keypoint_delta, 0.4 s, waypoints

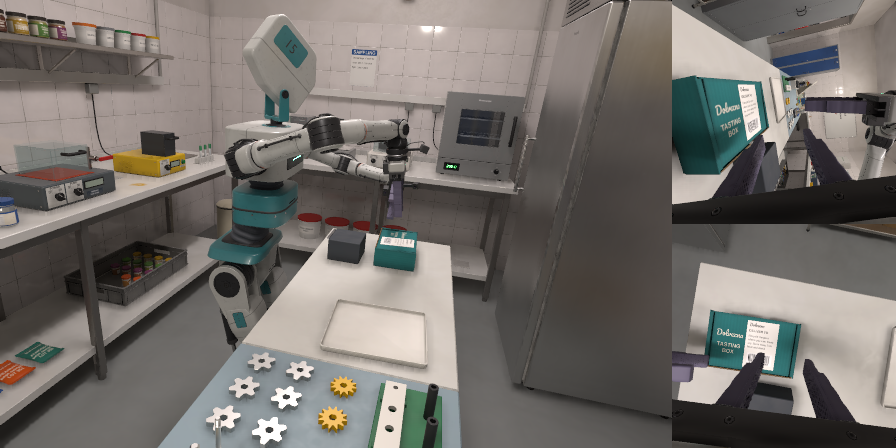R 232 372 1259, 14 99 -3, -20 0 -98, 60. L 232 411 1414, -19 21 -96, -5 -98 -20, 60. Base. Camera 566, 2 33 95, 100 -7 0

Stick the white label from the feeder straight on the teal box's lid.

R499496494498500500498499500 L500501500500500499500500499 B500500500
